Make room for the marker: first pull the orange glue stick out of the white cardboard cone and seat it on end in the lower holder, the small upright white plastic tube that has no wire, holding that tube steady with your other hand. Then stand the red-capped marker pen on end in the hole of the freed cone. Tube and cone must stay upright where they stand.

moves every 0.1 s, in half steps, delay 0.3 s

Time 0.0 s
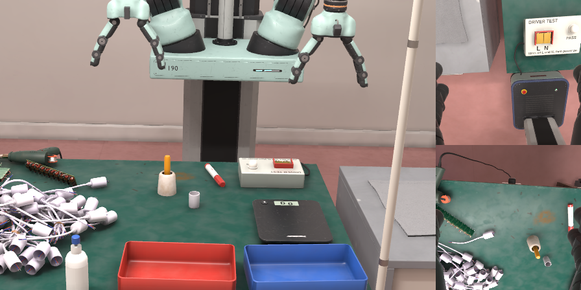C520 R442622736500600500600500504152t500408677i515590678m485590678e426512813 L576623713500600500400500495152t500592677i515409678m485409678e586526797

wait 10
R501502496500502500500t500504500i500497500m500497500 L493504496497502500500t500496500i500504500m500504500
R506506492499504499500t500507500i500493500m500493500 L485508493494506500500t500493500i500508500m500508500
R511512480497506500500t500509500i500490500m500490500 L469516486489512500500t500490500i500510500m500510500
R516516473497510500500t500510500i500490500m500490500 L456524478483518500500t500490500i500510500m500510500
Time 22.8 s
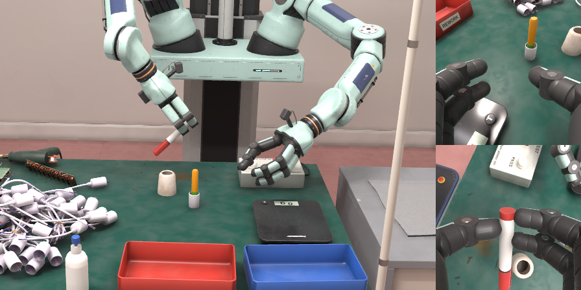C520 R484654696560578517526500404011t500481658i515515659m485515660e435567766 L527672668424547456450500587048t500536677i515465678m485465678e613614778

R478500480496540453500
R479504481495538452500
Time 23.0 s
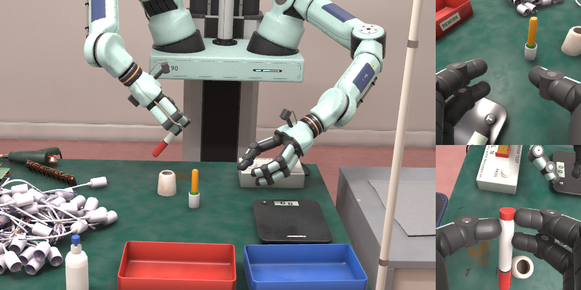C520 R483653694570570511514500401011t500481658i515515659m485515660e426569768 L527672668424547456450500587048t500536677i515465678m485465678e613614778

R479506481491536450500
R480506480486536452500
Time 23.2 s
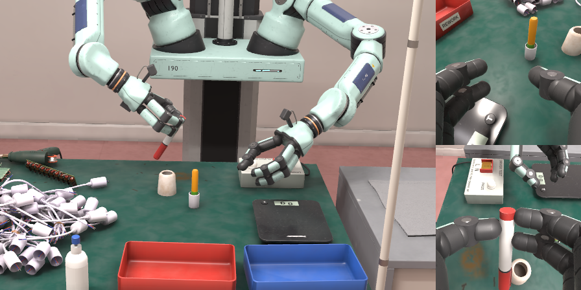C520 R480652690584554497496500400011t500481658i515515659m485515660e417571770 L527672668424547456450500587048t500536677i515465678m485465678e613614778

R483506483485534456500
R487504487488526467500
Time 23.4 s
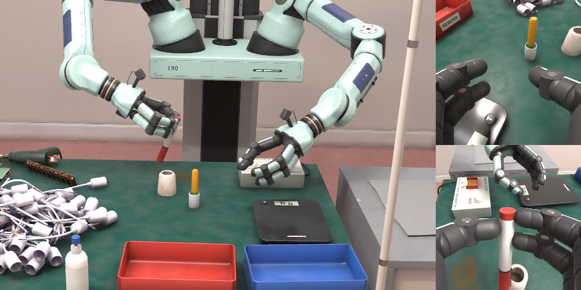C520 R478652688591539484482501402011t500481658i515515659m485515660e408576773 L527672668424547456450500587048t500536677i515465678m485465678e613614778

R493504493492518477500
R499502499494508489500
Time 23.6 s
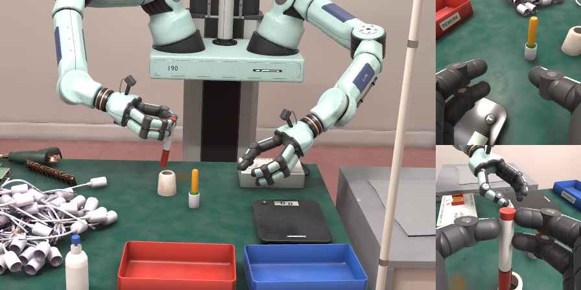C520 R475652685593522470470500405011t500481658i515515659m485515660e399584777 L527672668424547456450500587048t500536677i515465678m485465678e613614778

hold
R503498500499502499500
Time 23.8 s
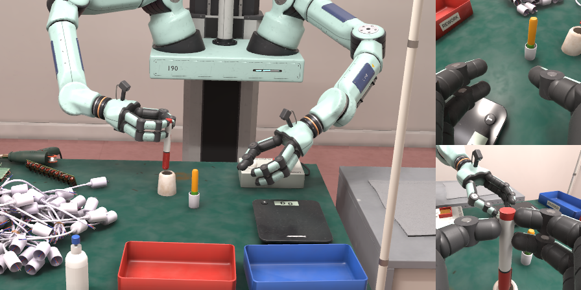C520 R474652684592511462462500408011t500481658i515515659m485515660e393592780 L527672668424547456450500587048t500536677i515465678m485465678e613614778

hold
R500500500500500500500
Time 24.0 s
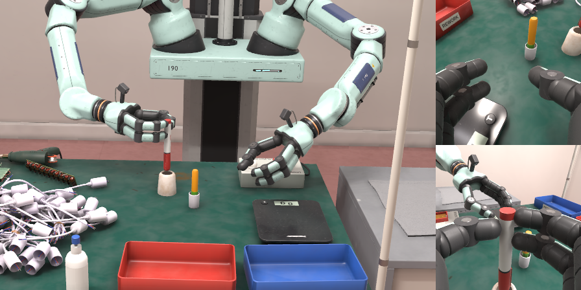C520 R474652683591507460460500408011t500481658i515515659m485515660e392595781 L527672668424547456450500587048t500536677i515465678m485465678e613614778

hold
hold
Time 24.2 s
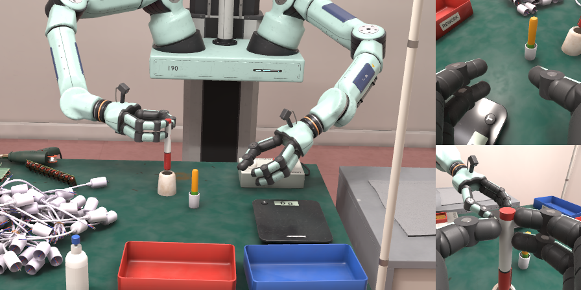C520 R474652683591507459459500409011t500481658i515515659m485515660e391595781 L527672668424547456450500587048t500536677i515465678m485465678e613614778

hold
hold
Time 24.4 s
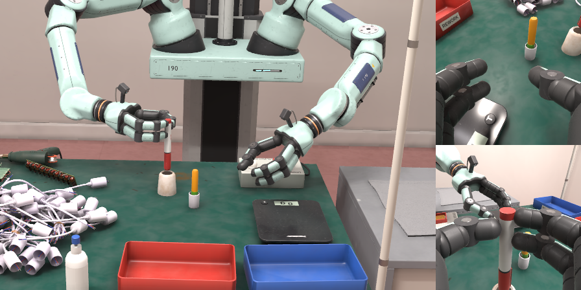C520 R474652683591507459459500409011t500481658i515515659m485515660e391596781 L527672668424547456450500587048t500536677i515465678m485465678e613614778

R500508500501500499500t500505498m500494497
R500514500
R500522500
R500528500
